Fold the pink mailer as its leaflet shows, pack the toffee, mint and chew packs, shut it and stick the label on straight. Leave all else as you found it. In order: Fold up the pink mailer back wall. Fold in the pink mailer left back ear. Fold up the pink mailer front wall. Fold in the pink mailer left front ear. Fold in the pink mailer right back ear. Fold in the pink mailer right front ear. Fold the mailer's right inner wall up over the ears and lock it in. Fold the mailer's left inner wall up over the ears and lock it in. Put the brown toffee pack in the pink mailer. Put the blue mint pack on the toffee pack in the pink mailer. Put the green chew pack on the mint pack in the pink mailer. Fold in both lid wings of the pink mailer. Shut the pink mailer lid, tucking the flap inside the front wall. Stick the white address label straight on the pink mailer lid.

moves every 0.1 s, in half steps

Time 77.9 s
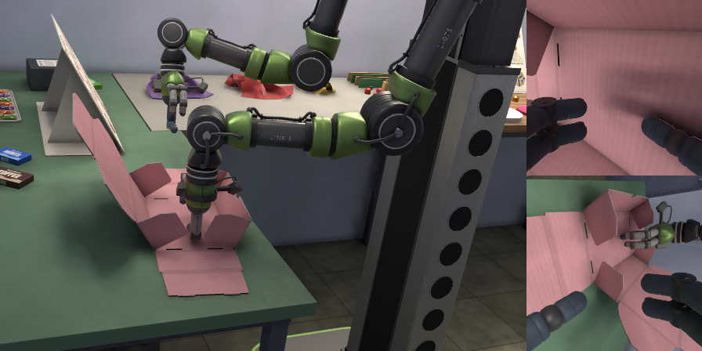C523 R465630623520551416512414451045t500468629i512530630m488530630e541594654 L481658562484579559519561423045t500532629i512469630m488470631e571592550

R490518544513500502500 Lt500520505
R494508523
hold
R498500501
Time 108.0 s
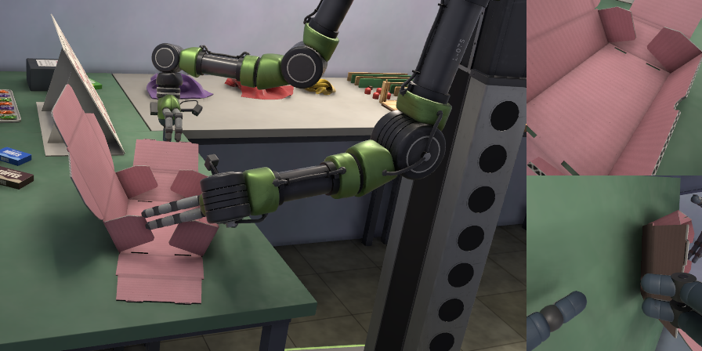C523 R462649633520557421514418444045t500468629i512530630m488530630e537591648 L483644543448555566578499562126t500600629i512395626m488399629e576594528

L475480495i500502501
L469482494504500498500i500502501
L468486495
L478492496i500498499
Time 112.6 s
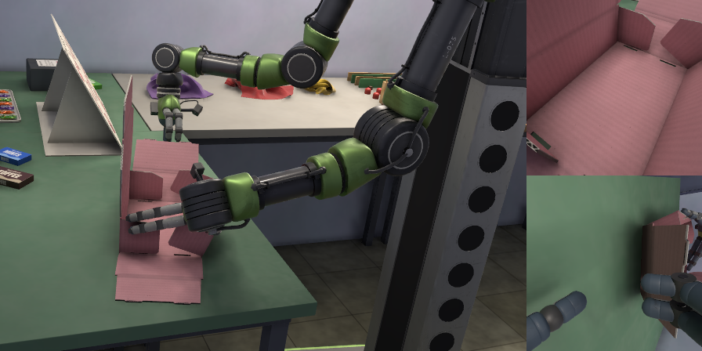C523 R462649633520557421514418444045t500468629i512530630m488530630e537591648 L477649542449554567581504559126t500595633i512398629m488399629e567592525

Lt500478512
Lt500477509
Lt500476507
Lt500476506
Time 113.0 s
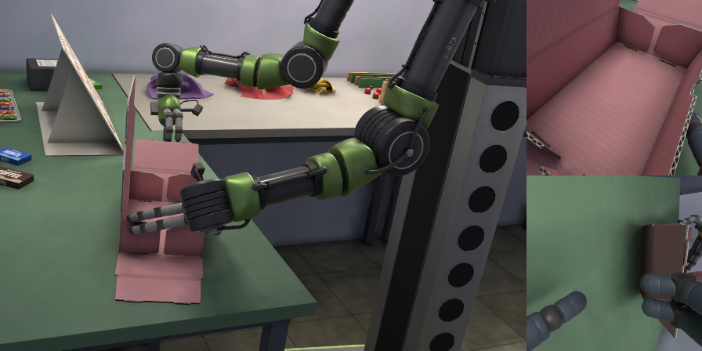C523 R463649633520557421514418444045t500468629i512530630m488530630e537591648 L477649542449554567581503559126t500569646i512398629m488399629e567592525

Lt500479504
Lt500489502
L503506501
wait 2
Lt500503500m500501500
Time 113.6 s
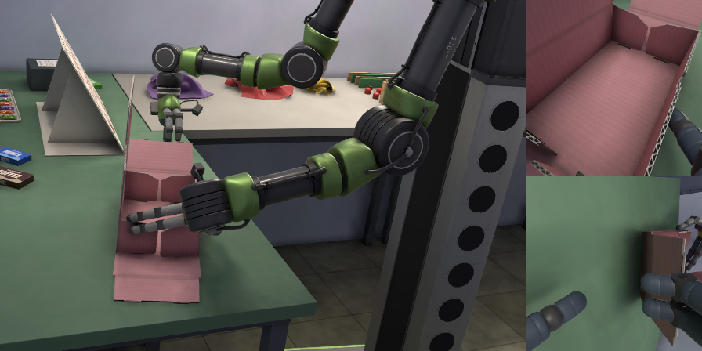C523 R463649633520557421514418444045t500468629i512530630m488530630e537591648 L477649542449554567581503559126t500559648i512398629m488399629e567592525

Lt500505500m500501500
Lm500499499
Lt500502501m500497498
Lt500498502i500499500
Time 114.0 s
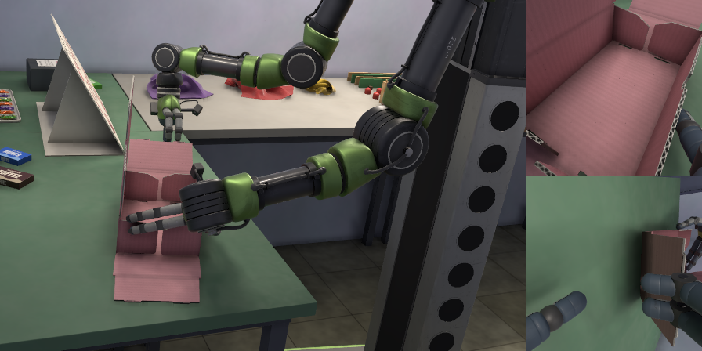C523 R462649633520557421514418444045t500468629i512530630m488530630e537591648 L477649542449554567581503559126t500565649i512399629m488399629e567592525

Lt500493502m500499500
hold
hold
hold
L500504500
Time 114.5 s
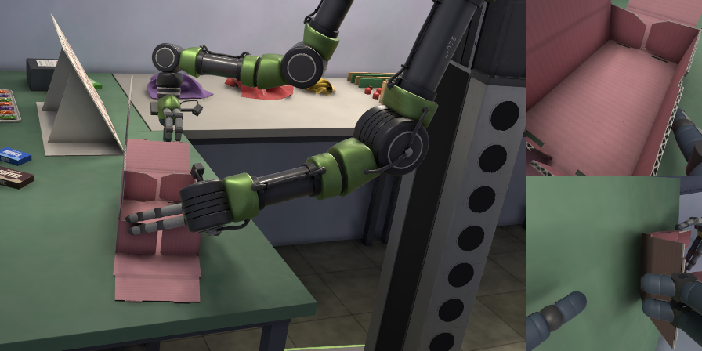C523 R463649633520557421514418444045t500468629i512530630m488530630e537591648 L477649542449554567581503559126t500560650i512395626m488397628e567592525

L500506500t500499498
L497506499t500503497
Lt500504496
L500508500t500501498
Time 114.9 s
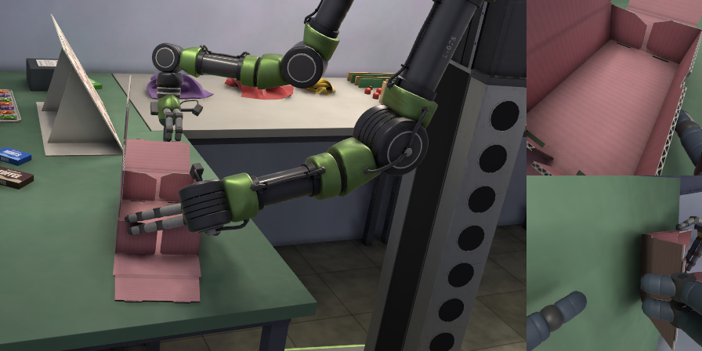C523 R463649633520557421514418444045t500468629i512530630m488530630e537591648 L476649542449554567581503559126t500563647i512395626m488397628e567592525

Lt500497500
Lt500493503
hold
hold
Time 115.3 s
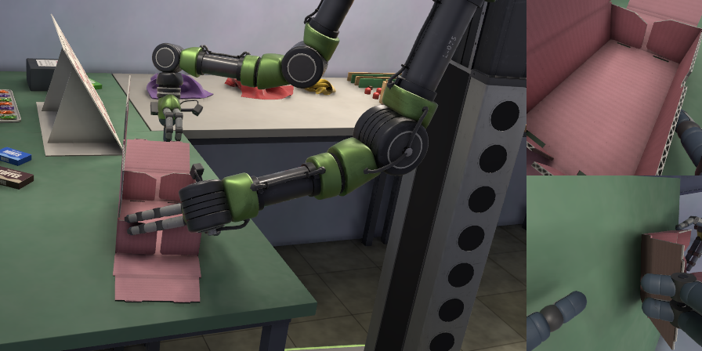C523 R463649633520557421514418444045t500468629i512530630m488530630e537591648 L476650542449554567581504559126t500562647i512395626m488397628e567592525

hold
R495502482500502500500 L500506500t500499501
R490506464500506500500
R486510448500508500500 Lt500498502
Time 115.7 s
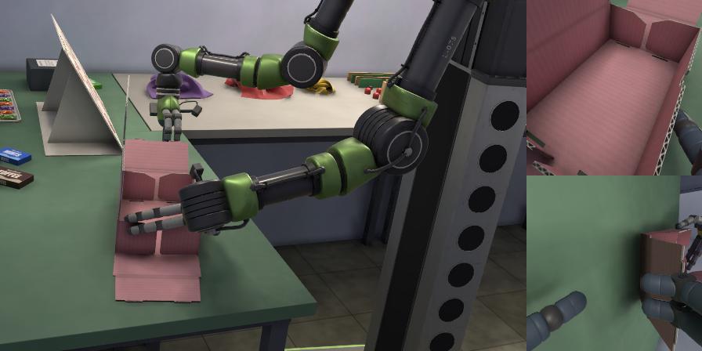C523 R462649631519557420514418444045t500468629i512530630m488530630e537591647 L476650542449554567581504559126t500561648i512395626m488397628e567592525

R484512445500508500500 Lt500496502
R484512445500508500500 L500508500t500495502
R484510445500510500500 Lt500494501
R484510445500510500500
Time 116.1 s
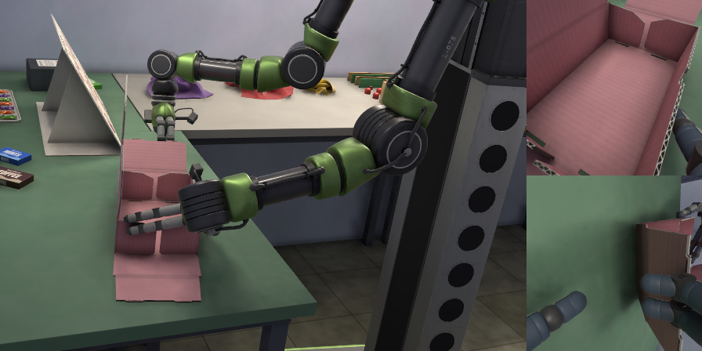C523 R459652622516557420511418444045t500468629i512530630m488530630e536591645 L476650542449554567581504559126t500560650i512394626m488397628e566592525

R485510447500508500500 L500508500
R489506463500506500500
hold
hold
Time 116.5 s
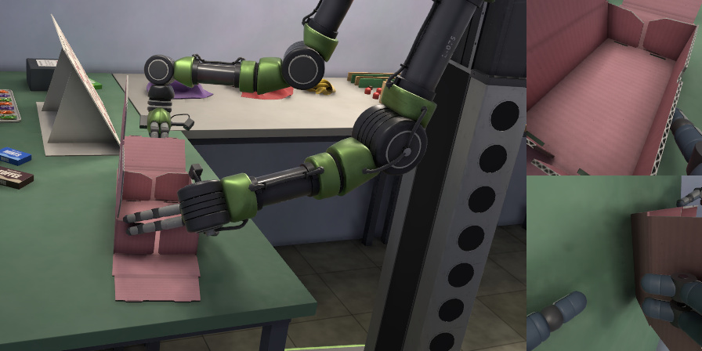C523 R457653615513557419508418443045t500468629i512530630m488530630e536591644 L476650542449554567581504559126t500558650i512394625m488397628e566592525

hold
hold
Lt500503501i500500501m500500501
Lt500499502
Lt500497503
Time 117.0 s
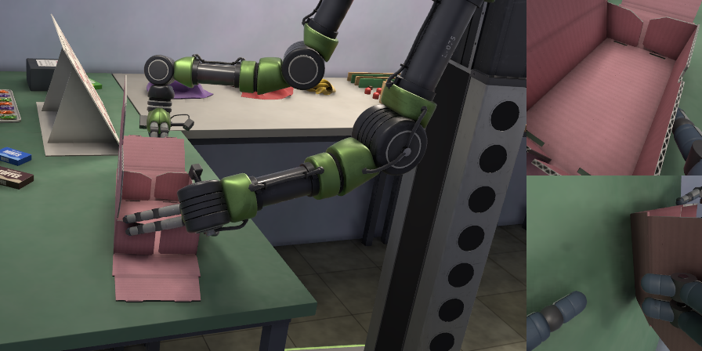C523 R457653615512557419508418443045t500468629i512530630m488530630e536591643 L476650542449554567581504559126t500560650i512392624m488396627e566592525

Lt500499501i500503502m500503502
Lt500505499
Lt500512497
hold
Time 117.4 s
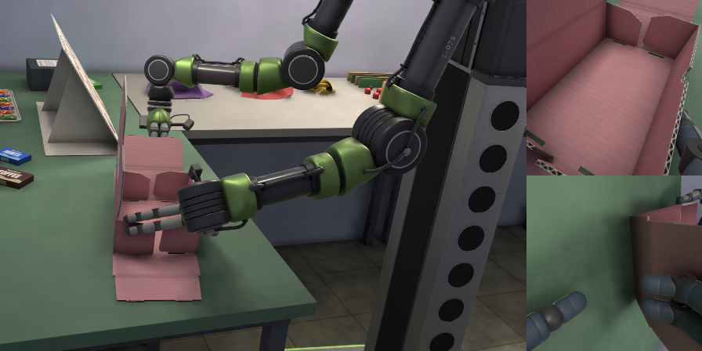C523 R457653615512557419508418443045t500468629i512530630m488530630e536591643 L476650542449554567581504559126t500565650i512394626m488397628e566592525

L503506501t500502499i500504505
Lt500506497i500504504
Lt500507496
hold
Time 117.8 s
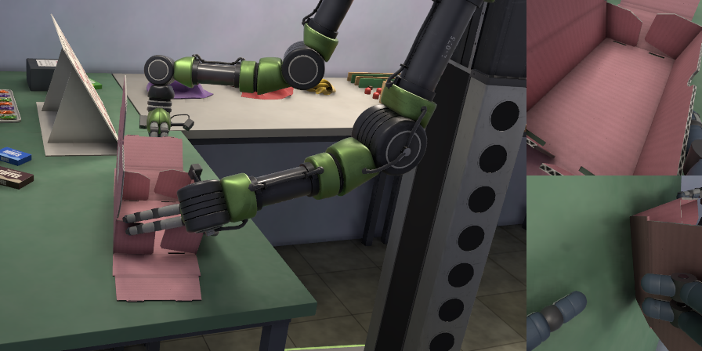C523 R457653615512557419508418443045t500468629i512530630m488530630e536591643 L476650542449554567581504559126t500572648i512394626m488397628e566592525

hold
hold
hold
L501506502
L498506501
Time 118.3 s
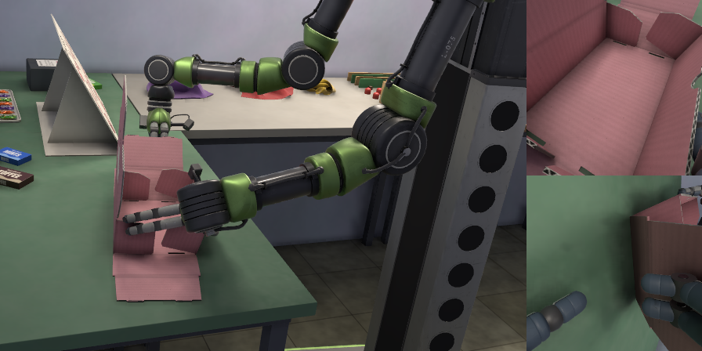C523 R457653615512557419508418443045t500468629i512530630m488530630e536591643 L476650542449554567581504559126t500577645i512394626m488397628e566592525

hold
L497508499
L498508501
hold
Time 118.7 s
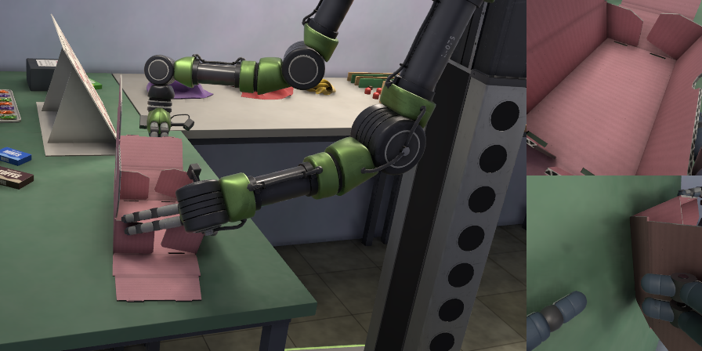C523 R457653615512557419508418443045t500468629i512530630m488530630e536591644 L475650542449554567581504559126t500578645i512394626m488397628e565591524

hold
R501496497
R501482486496494500500 L500508500
R500466470491490500500
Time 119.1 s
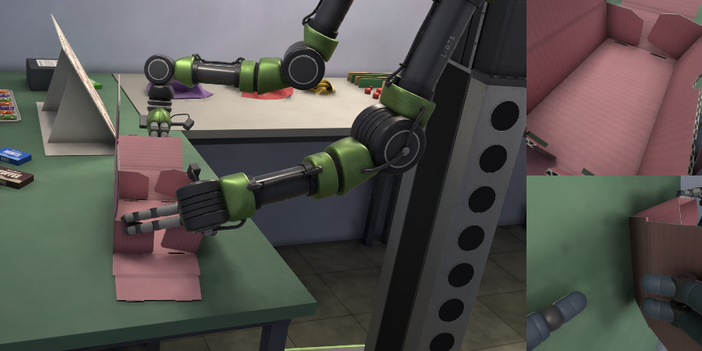C523 R457652614513557419509418444045t500468629i512530630m488530630e536591643 L475650542448554566581504559126t500578645i512394626m488397628e565591524

R501458459486492499500
R503458451486496499500
R505462445487498498500
R506466440489498497500
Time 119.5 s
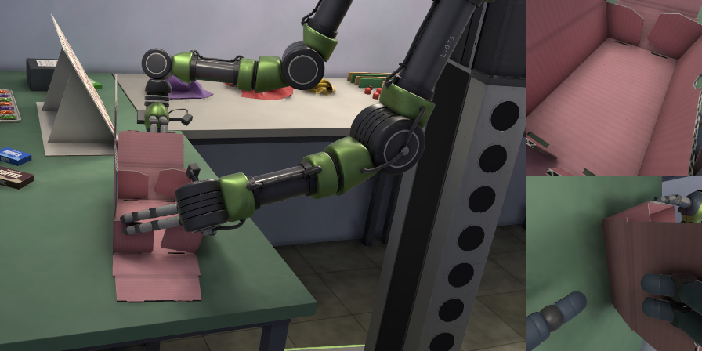C523 R457645607516551415510414450045t500468629i512530630m488530630e535591642 L474650542448554566581505559126t500578645i512394626m488397628e565591524

R507470437489500497500
R507476437490500498500
R506484444493500499500
R504488452
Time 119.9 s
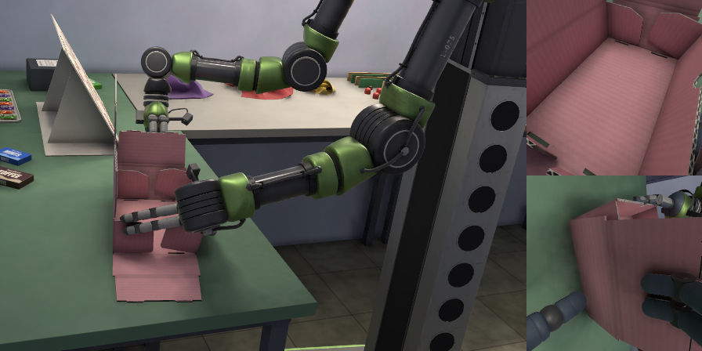C523 R458641597517546413509411455045t500468629i512530630m488530630e536591640 L474650542448554566581505559126t500578645i512394625m488397628e565591524

R502492470497500499500
R502496483
Rm500500501
hold
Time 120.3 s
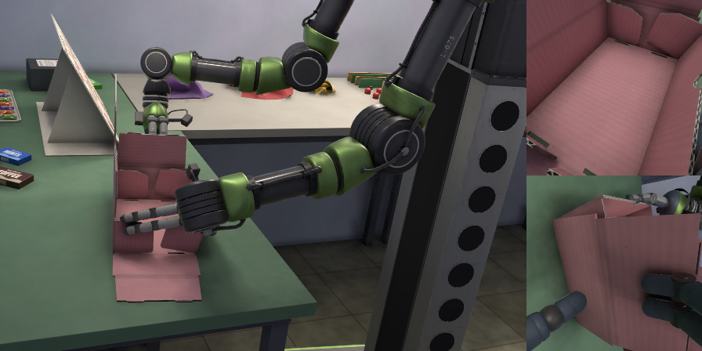C523 R458640593517545412509411456045t500468629i512530630m488530631e536591640 L474650542448554566581505559126t500578645i512394625m488397628e565591524

hold
Lt500497501
Lt500501498
hold
Lt500502498
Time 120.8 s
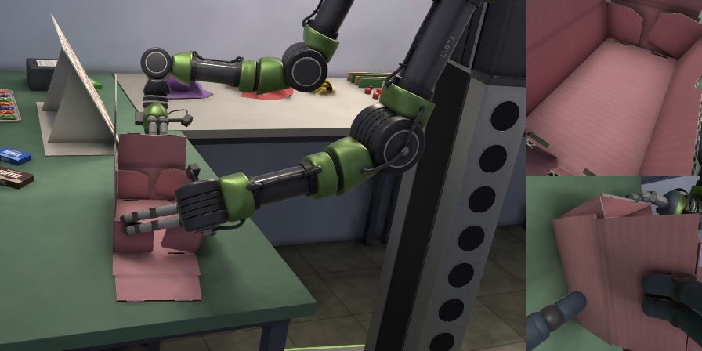C523 R458640593517545412509411456045t500468629i512530630m488530631e536591640 L474650542448554566581505559126t500578643i512394625m488397628e565591524

Rm500501500
hold
hold
Rm500501499
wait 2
Lt500490503
Rm500500501
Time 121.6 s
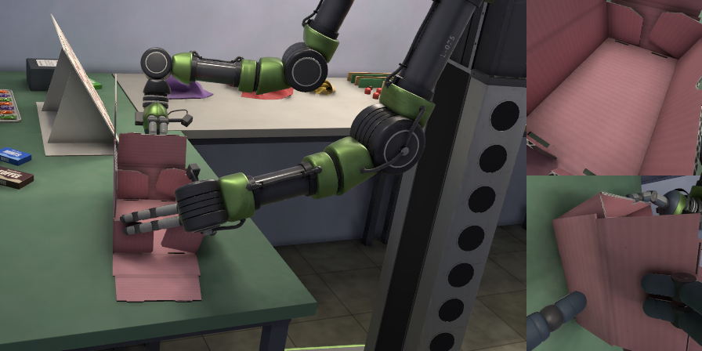C523 R458640593517545412509411456046t500468629i512530630m488531630e536591640 L474650542448554566581505559126t500577643i512394625m488397628e565591524

Lt500489502
Lt500490502
Rm500499500 Lt500490501
Lt500489501
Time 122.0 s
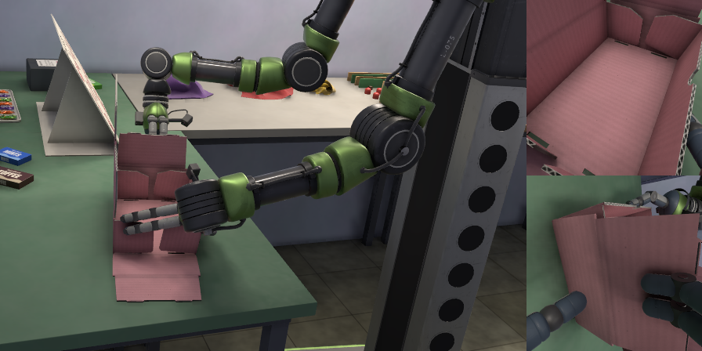C523 R458640593517545412509411456045t500468629i512530630m488531631e536591640 L474650542448554566581505559126t500565646i512394625m488397628e565591524

hold
hold
hold
hold
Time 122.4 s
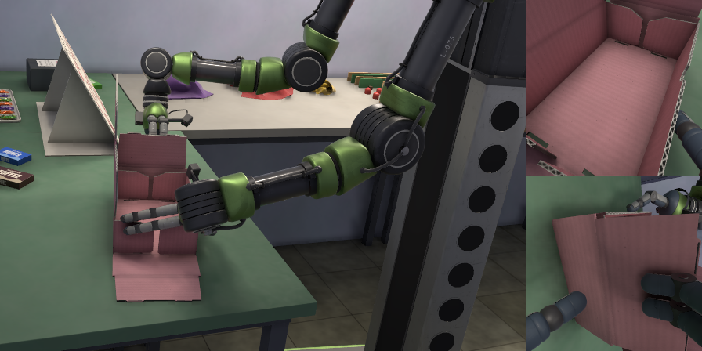C523 R458640593517545412509411456045t500468629i512530630m488530631e536591640 L475650542448554566581505559126t500560646i512394625m488397628e565591524

R500500479
R502502461497500499500
R503510451
R503520455500500500500
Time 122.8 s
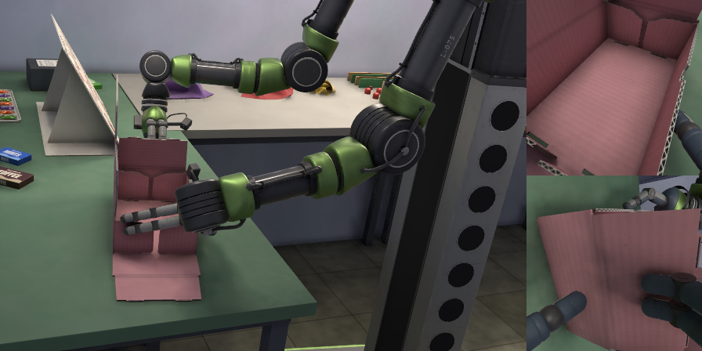C523 R459641587517544412508410457045t500468629i512530630m488530630e535591638 L475650542449554566581505559126t500560646i512394625m488397628e565591524

R503520467514500504500
R501514477525500509500
R502510483536500512500m500501500
R501508486540502515500
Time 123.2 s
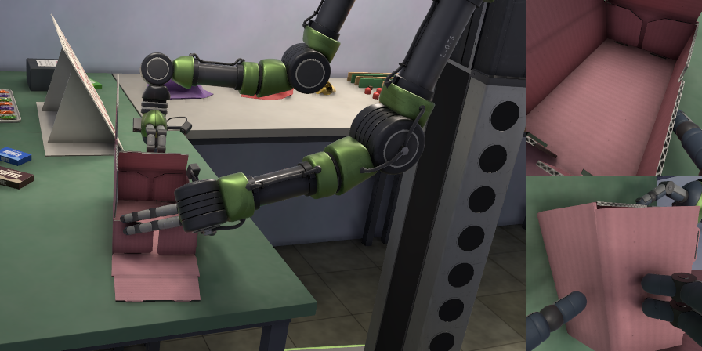C523 R459644584515556419513417445045t500468629i512530630m488530630e536591636 L474650542449554567581505559126t500559646i512393625m488397628e565591524

R501508486541502517500i500500501
R501510488541502517500i500500501
R501510488541502517500
R502510490538504516500
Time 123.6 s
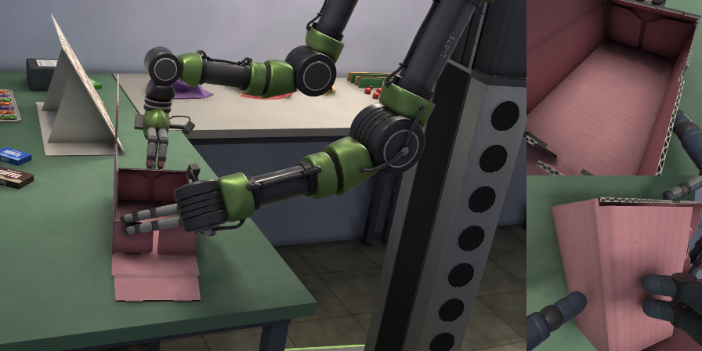C523 R458645582509572431518431430046t500468629i512530630m488531630e539591634 L474650542449554567581504559126t500559646i512393625m488397628e565591524

R501506493529502512500
Ri500501502
hold
hold
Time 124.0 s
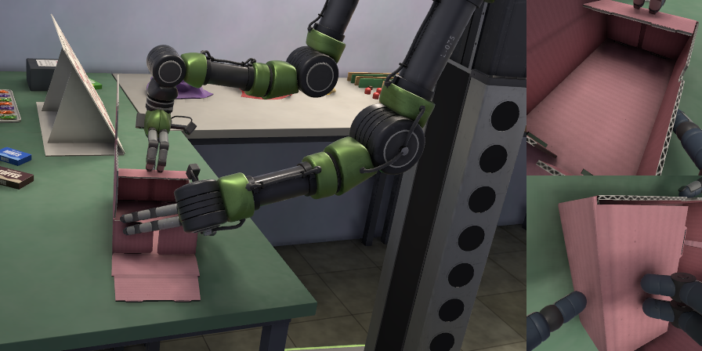C523 R458646582505580441521441422045t500468629i512530630m488531630e540592632 L474650542449554567581504559126t500559646i512394625m488397628e565591524

hold
R502502499504502503500
R502508495522504511500i500502502
R500514491543506520500
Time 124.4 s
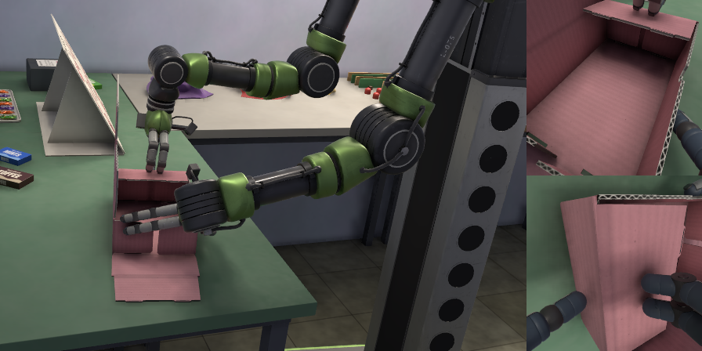C523 R458647582502584446522447418046t500468629i512531631m488531630e540592632 L474650542449554567581504559126t500559646i512394625m488397628e565591524

R501518488559508530500
R502518490564510534500
R501518493563510532500
R498518496556510524500
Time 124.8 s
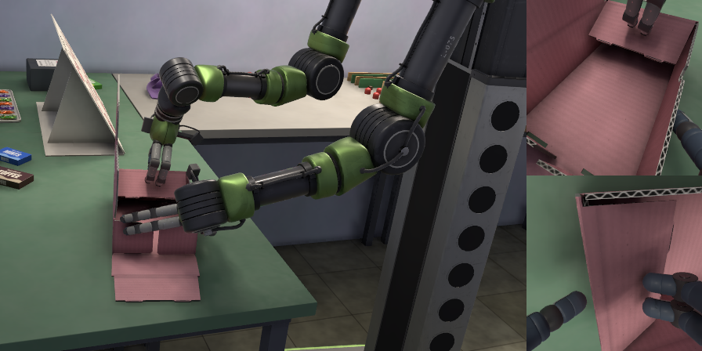C523 R458650581486595474523477405046t500468629i512532632m488531630e541591627 L475650542449554567581504559126t500559646i512394625m488397628e565591524

R498528496543508513500i500499500
R499540498529506503500
R499550503518504495500i500498499
R499552507513502491500
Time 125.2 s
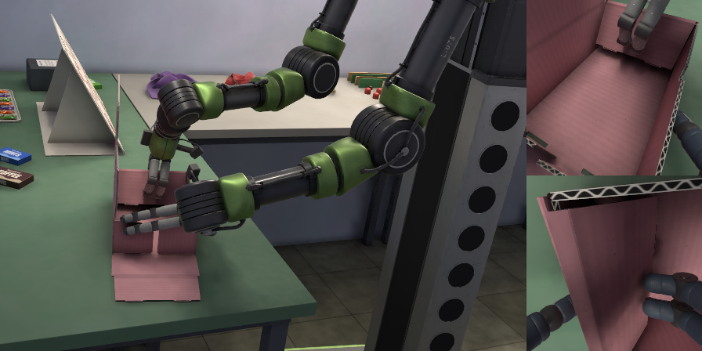C523 R457655581481598493520497402046t500468629i512532631m488531630e538589621 L475650542449554567581504559126t500559646i512394625m488397628e565591524

R500538509
hold
hold
Ri500498500
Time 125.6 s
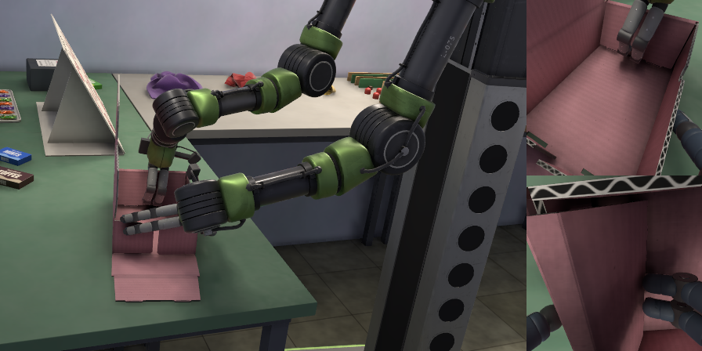C523 R457660582485599497520500402046t500468629i512531631m488531630e536588619 L475650542449554567581504559126t500559646i512394625m488397628e565591524

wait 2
R501504502t500505500i500499500m500495500
R499506503500502500500i500500499
R500506504t500505500i500501500
R499502507t500505500i500501500m500501500
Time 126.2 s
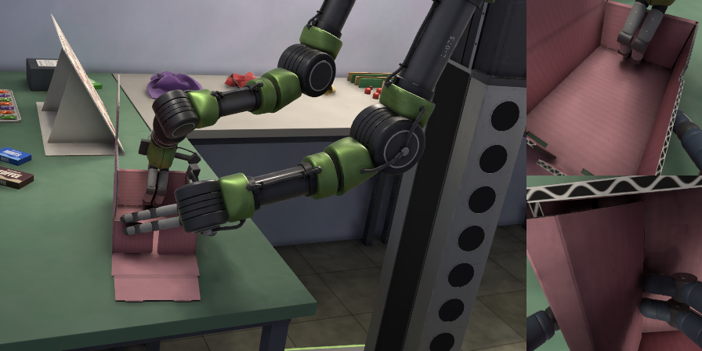C523 R457660582485599497519500402040t500473629i512531630m488528630e535588619 L475650542449554567581504559126t500559646i512394625m488397628e565591524

R498502510t500505500
R498500510t500505500
R498500510t500505500
R498500510t500505500
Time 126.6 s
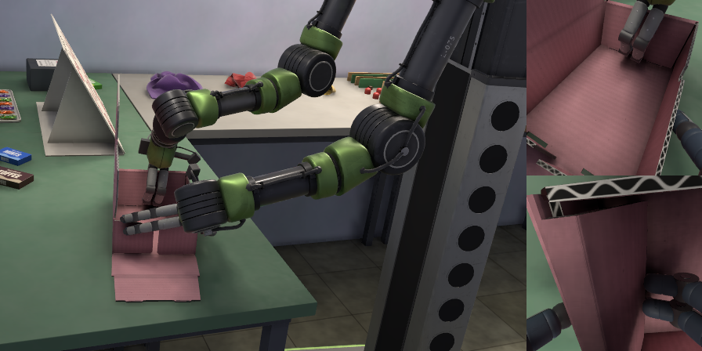C523 R457661583485599497519500402036t500479629i512532631m488531630e536588620 L474650542449554567581504559126t500559646i512394625m488397628e565591524

R498500510t500505500m500500501
R498500510t500505500m500499500
R498500510t500505500m500499500
Rt500505500m500501500
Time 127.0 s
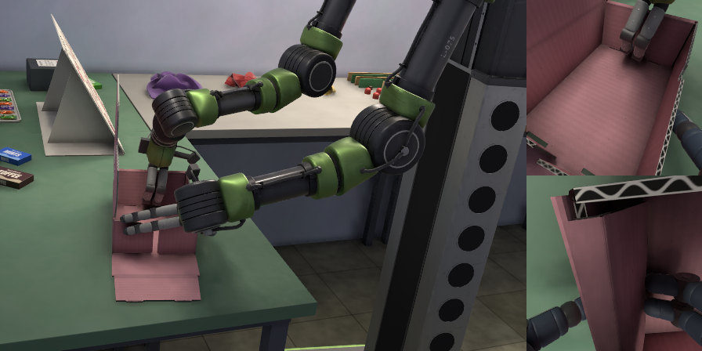C523 R457661584485599497519500402031t500484629i512533631m488531631e536588620 L474650542449554567581504559126t500559646i512394625m488397628e565591524

R499500507t500505500
Rt500505500
Rt500505500
Rt500505500
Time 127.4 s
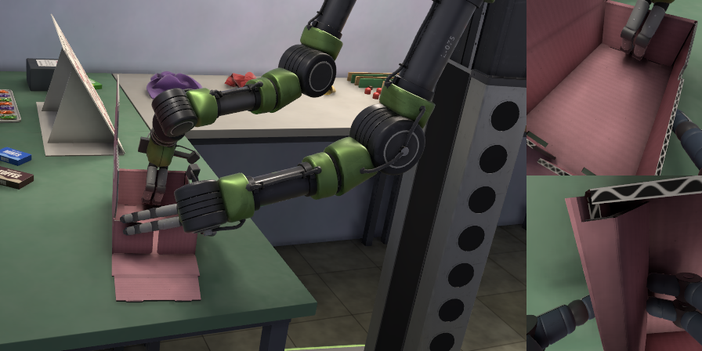C523 R457661585484599497519500402026t500491630i512534631m488534631e536589621 L474650542449554567581504559126t500559646i512394625m488397628e565591524

R501502502t500504497i500494499m500494499
R501504502t500508493i500489497m500490497
R502508499t500511490i500485496m500486496
R501508502i500486496
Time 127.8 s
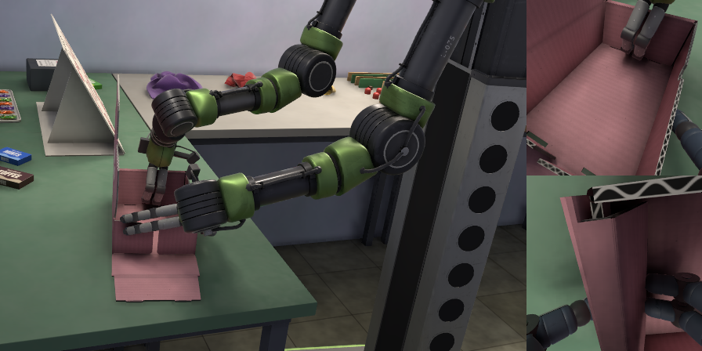C523 R457661585485599497519500402022t500492628i512532630m488531630e536589621 L475650542449554567581504559126t500558646i512394625m488397628e565591524

R501508502t500512492m500488496
hold
Rt500511493
hold
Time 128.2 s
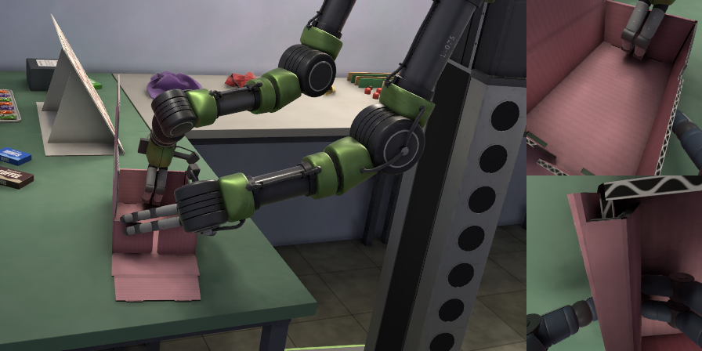C523 R456662586485599497519499402017t500494627i512528629m488527629e536589621 L474650542449554567581504559126t500558646i512394625m488397628e565591524

hold
hold
hold
hold
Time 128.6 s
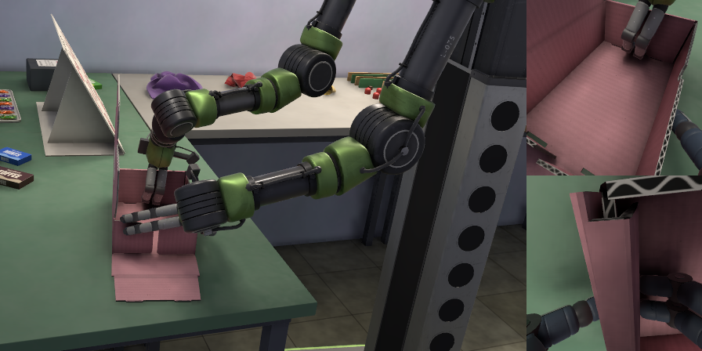C523 R456662586485599497519500402015t500494627i512527629m488527629e536589621 L474650542449554567581504559126t500558646i512394625m488397628e565591524

hold
hold
R501500497
R501496497
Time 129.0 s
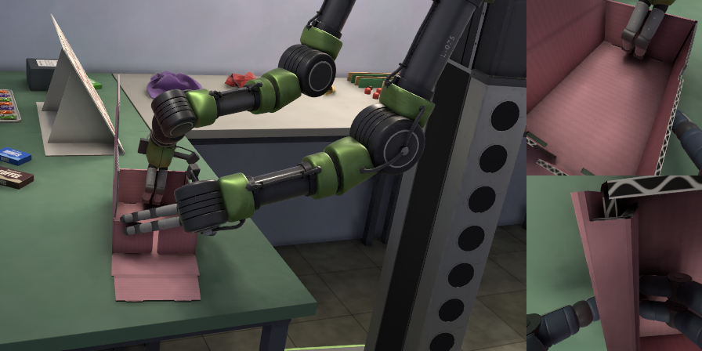C523 R456662586485599497519500402015t500495626i512527629m488526629e536589621 L474650542449554567581504559126t500558646i512394625m488397628e565591524

R501494497
Rt500510494i500492498m500492498
R501494497
hold
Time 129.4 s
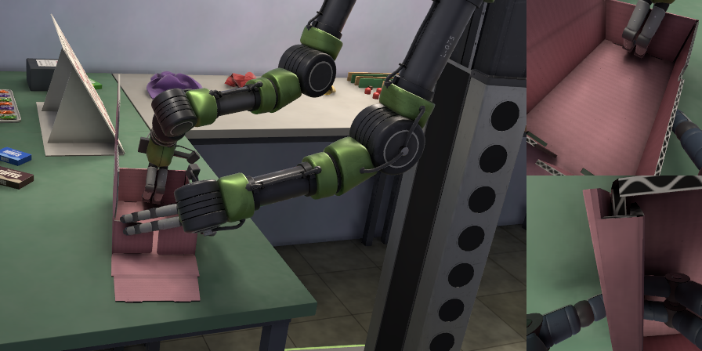C523 R457661586485599497519500402012t500496626i512525629m488525629e536589621 L475650542449554567581504559126t500558646i512393625m488397628e565591524

Rt500510494i500492498
hold
hold
Rt500510494i500492497m500493498
